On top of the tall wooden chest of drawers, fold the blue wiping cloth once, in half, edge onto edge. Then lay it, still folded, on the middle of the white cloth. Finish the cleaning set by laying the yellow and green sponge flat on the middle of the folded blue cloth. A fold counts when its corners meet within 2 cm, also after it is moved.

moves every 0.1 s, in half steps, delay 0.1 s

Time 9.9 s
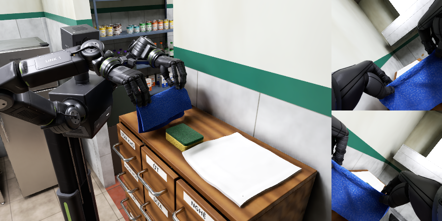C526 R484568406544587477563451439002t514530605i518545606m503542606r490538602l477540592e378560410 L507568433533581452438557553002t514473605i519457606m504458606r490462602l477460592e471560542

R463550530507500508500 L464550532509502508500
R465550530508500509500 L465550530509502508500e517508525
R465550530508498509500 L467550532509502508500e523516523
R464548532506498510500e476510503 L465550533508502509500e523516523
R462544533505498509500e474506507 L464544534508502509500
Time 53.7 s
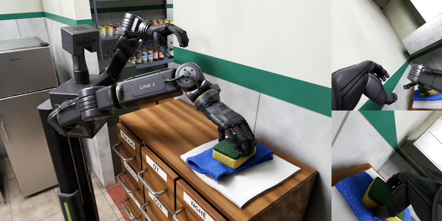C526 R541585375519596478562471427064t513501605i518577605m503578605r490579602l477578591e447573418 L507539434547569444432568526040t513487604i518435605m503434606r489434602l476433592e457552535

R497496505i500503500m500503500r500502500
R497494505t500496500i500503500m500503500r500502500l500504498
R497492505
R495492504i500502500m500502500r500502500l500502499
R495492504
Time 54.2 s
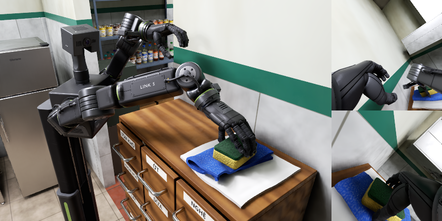C526 R541584375519596478562471427075t512496605i518583605m503583605r490583602l477581589e447573418 L507539434547569444432568526040t513487604i518435605m503434606r489434602l476433592e457552536

R494482505497500497500
R494464508491500492500
R490446506482498486500
R486436505477494483500
R477446499477486483500r500499500
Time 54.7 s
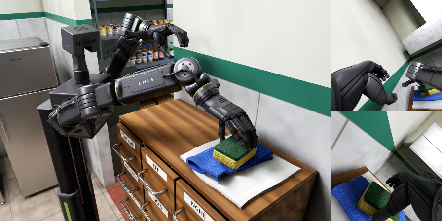C526 R540576375526592470560461431076t512495605i518584605m503584605r490584602l477583589e444570417 L507539434547569444432568526040t513487604i518435605m503434606r489434602l476433592e457552536

R469466492477474486500
R463486485477466489500i500499500m500499500
R457496482477462489500
R457500482477460489500t500501500
R457500482477460489500
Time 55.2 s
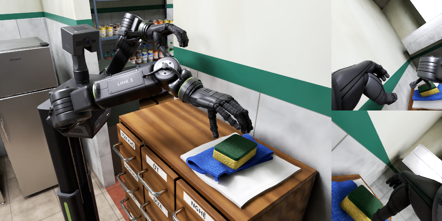C526 R535572371541583463568445452075t512495605i518583605m503583605r490583602l477583589e427573404 L507539434547569444432568527040t513487604i518435605m503434606r489434602l476433592e457552535

R459498483476460491500l499500500
R460498482476460491500
R459500480476460491500i500499500m500499500r500499500
R457500479476460491500
R460502479478462490500t500501500
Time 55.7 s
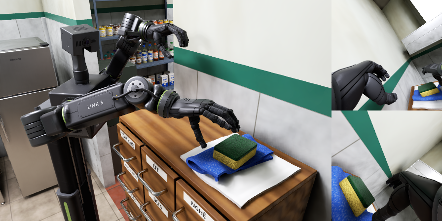C526 R527572366558573463574434486073t512496605i518582605m503582605r490583602l476581589e413583394 L507539434547568444432568526040t513487604i518435605m503434606r489434602l476433592e457552536

R464506481478462490500
R474516483476462491500m500499500r500499500l500501500
R485530486476460491500
R494540490475460490500i500499500
R498544491475462490500
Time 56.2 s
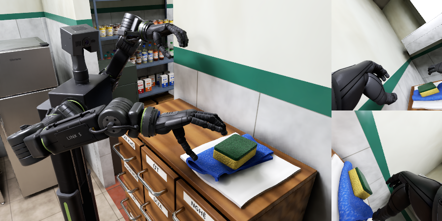C526 R522575362572563471569430519072t512497605i518581605m503581605r490582602l476582589e409593390 L507539434547568444432568526040t513487604i518435605m503434606r489434602l476433592e457552536

R499540493479466492500
R499532496483472493500
R497520500489480494500
hold
hold
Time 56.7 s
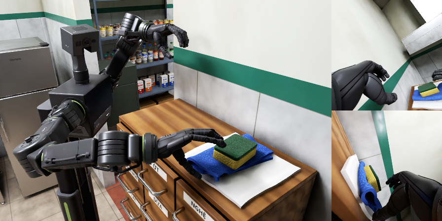C526 R522583360581556480558430542071t512497605i518580605m503581605r490582602l476582589e412599390 L507539434547569444432568527040t513487604i518435605m503434606r489434602l476433592e457552536

hold
hold
R498498504
Rt500502500i500498500r500498500l500499501
R497498503502500499500t500510501i500494501m500497500
R497498503503500497500t500502500i500499500m501500500r500497500l500498501
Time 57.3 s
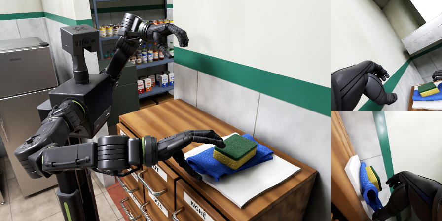C526 R522583360581555480558430543069t512499605i518579605m503581605r490581602l476581589e412599390 L507539434547569444432568526040t513487604i518435605m503434606r489434602l476433592e457552536

R496500501505500496500t500508501i500495501m500497500l500499501
R496500501505500496500t500498500i500500499r500497500l500498501
R497500500506500498500t500504500i500498500m500498500
R497500500506500498500t501511499i500495500m500497500r500497500l500498501
Rt500499499i500499500m500497500
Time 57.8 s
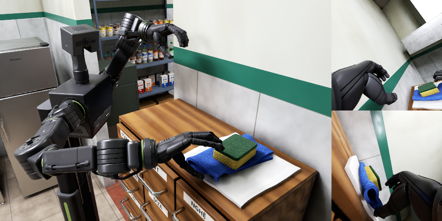C526 R522583359582554483556427540059t513505605i518575605m503578605r490577602l477578591e412600389 L507539434547569444432568526040t513487604i518435605m503434606r489434602l476433592e457552536

R496500501505500496500t500497500i500499500m500498500r500497500l500498501e509510498
R496498501505500496500t500495500m500497500e507512499
R496500501506500498500i500501500m500500499r500497500l500497501e510516499
R496498501506500498500t500508500i500497500m500498500e510510499
R497500500505500496500t500499500i500499500m500498500r500498500
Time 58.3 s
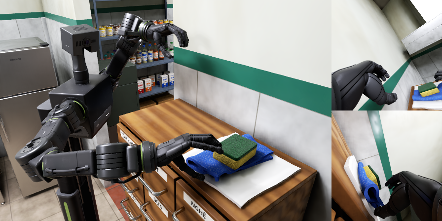C526 R522584359583553485554425537055t513507605i518573606m503574605r490573602l476574592e412602389 L507539434547569444432568526040t513487604i518435605m503434606r489434602l476433592e457552536

R497500500505500496500t500499500i500501500m500499501r500498500l500498500
R497500500505500496500t500506499i500496500m500497500r500497500l500497500
Rt500499500i500498500l500500499
R496500501506500498500t500502500i500496500m500495500r500497500l500498499
R496500501t500505500m500498500e510512499
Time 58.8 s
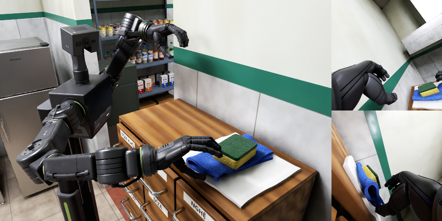C526 R522584358585551487553422535049t513509605i518570606m504571605r490570602l477572592e412603389 L507539434547569444432568526040t513487604i518435605m503434606r489434602l476433592e457552536

R496500501506500498500t501514498i500494499m500497499r500498500l500497500
R497500500505498496500t500501500i500497500m500497500
R497498500505498496500t500501500m500498500r500497500l500497500
R497500500505500496500t499497500i500499500m500497500
R496500501506500498500i500499500m500499500r500497500l500497500
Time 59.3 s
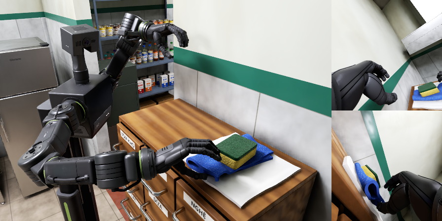C526 R522585357586550490550420531038t513515605i518566605m504566605r490566602l477567591e413605389 L507539434547569444432568527040t513487604i518435605m503434606r489434602l476433592e457552536

R496500501506500498500t500506499i500496499m500499500e508512501
R497500503506500498500t500502500i500498500m500498500l500497500e513514499
R498500501505500496500t500504500i500498500m500499500r500498500
R504502502503500497500t501510498i500494499m500496499r500497500l500498500
R511504506t500500501i500498500m500497500
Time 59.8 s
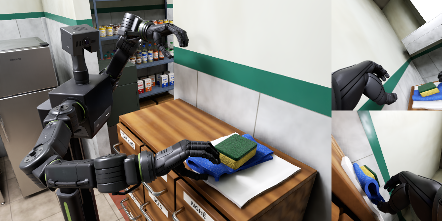C526 R522585357587549492549417528032t513519604i518562605m504564605r490563602l477564591e414607389 L507539434547569444432568526040t513487604i518435605m503434606r489434602l476433592e457552536

R516502510t500507499i500496500
R519500513t499495501i500502501
R519498513e531508505
R519498513i500502500e528508508
R516500510
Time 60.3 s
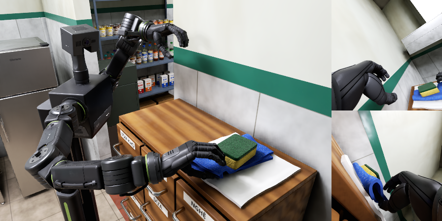C526 R526586358587548492549417528029t512519604i518561606m504561605r490561602l477563591e418608390 L507539434547569444432568526040t513487604i518435605m503434606r489434602l476433592e457552536

hold
hold
hold
hold
hold
R489496496
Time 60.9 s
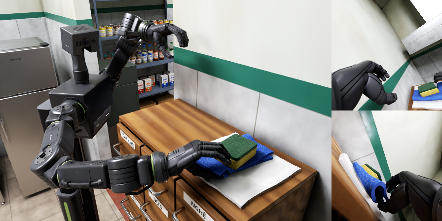C526 R528586358587548492549417528030t512518605i518561605m504561605r490561602l477563591e420608391 L507539434547569444432568527040t513487604i518435605m503434606r489434602l476433592e457552536

R482494489
R474488480
R472484477
R470484478
R473484481
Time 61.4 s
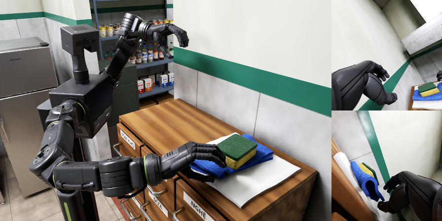C526 R523584353587548492549417528030t512518605i518561605m504561605r490561602l477563591e419607390 L507539434547569444432568527040t513487604i518435605m503434606r489434602l476433592e457552536

R481488487
hold
hold
hold
hold
R480482504500502503500t501497500i500503500m500502500r500503500l500503500
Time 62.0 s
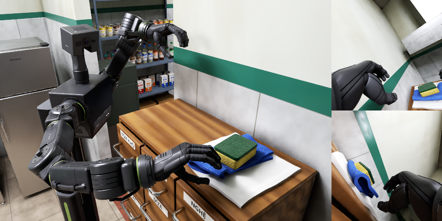C526 R522583351587549492549417528030t512518605i518561605m504561605r490561602l477563591e419607390 L507539434547569444432568526040t513487604i518435605m503434606r489434602l476433592e457552536

R463464506498504507500
R438444514496506511500t500492500i500507500m500507500r500508500l501506500
R422432526493506514500t500497500i500502500m500502500r500502500l500502500
R410426537495506515500t500494500i500506500m500506500r500506500l500506500
R406426545495508515500t500498500i500502500m500502500r500501500l500502500
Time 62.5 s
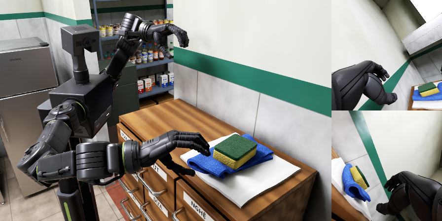C526 R509572354582555487556422528042t513512605i518567605m504566605r490567602l477569592e408603388 L507539434547569444432568527040t513487604i518435605m503434606r489434602l476433592e457552536

R407430549495508515500t500493500i500507500m500507500r500507500l500507500
R413434547495506515500t500498500i500501500m500502500r500502500l500501500
R428444539495504512500t500493500i500506500m500506500r500506500l500504499
R444458530498504510500t500493500i500506500m500506500r500506500l500505498
R466476519t500494500m500506500
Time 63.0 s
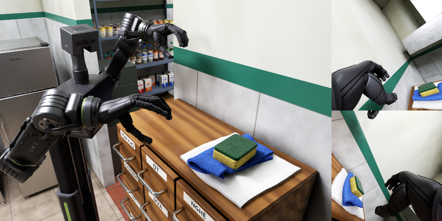C526 R492560363575563481565430528058t512504605i518575605m504575605r490575602l477576591e399601388 L507539434547569444432568526040t513487604i518435605m503434606r489434602l476433592e457552536

hold
R494494505l500501500
hold
hold
R514512498500498494500t500502500i500498500m500497500r500498500l500497501
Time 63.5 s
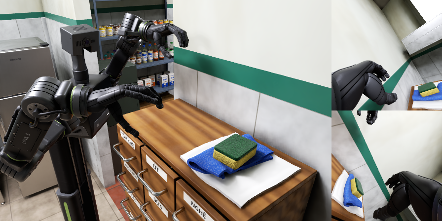C526 R490558363575564480566430527064t512501605i518577605m504578605r490578602l476579590e399600388 L507539434547569444432568527040t513487604i518435605m503434606r489434602l476433592e457552536

R532530491504496489500t500504500m500499500r500494500l500494502
R554550482505492482500t501514500i500493500m500496500
R568564475507490478500t500503500i500496500m500496500l500493501
R577572470509490476500t500503500i500495500m500495500r500495500
R579574468510492475500t500503500i500495500m500493500r500495500l500496500e534514502
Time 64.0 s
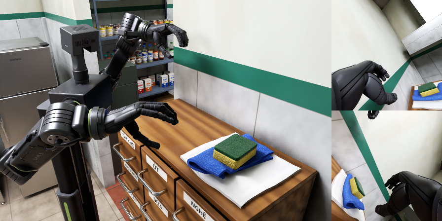C526 R504570358584553489554420528050t513509605i518570605m504572605r490570602l476570592e401604388 L507539434547569444432568526040t513487604i518435605m503434606r489434602l476433592e457552536

R575570474510494478500t500503500i500495500m500495500r500495500l500497500e547516502
R571560483507496483500t500503500i500495500m500495500r500495500l500497500e555520505
R564548491504498489500t500504500i500495500m500495500r500496500l500497500e566524506
R558538500e563522508
R554530504t500501500i500499500m500499500e560520511
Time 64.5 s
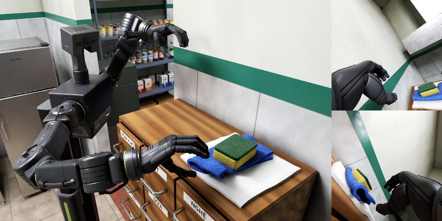C526 R518582355589545494545414526037t513514605i518563605m504564605r490564602l476566592e412608389 L507539434547569444432568526040t513487604i518435605m503434606r489434602l476433592e457552536

R548524506t500509498i500495499m500498499e556516512
R539516508t500502500i500499500m500499500e550512512
R529508509t500506499i500497500m500498500e540506510
R518502508t500497501i500502501m500500501e528504508
Ri500502500
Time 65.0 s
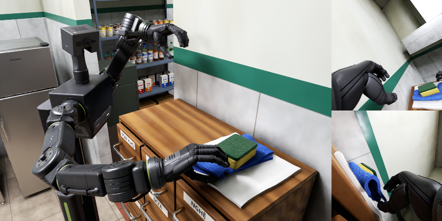C526 R527586355589544493544414525031t513518604i518561606m504563605r490564602l476565592e421610391 L507539434547569444432568526040t513487604i518435605m503434606r489434602l476433592e457552536

Rt500497500i500502500
R495498504
hold
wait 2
R505498506
R511498509t500502500i500497500m500497500r500497500l500499500
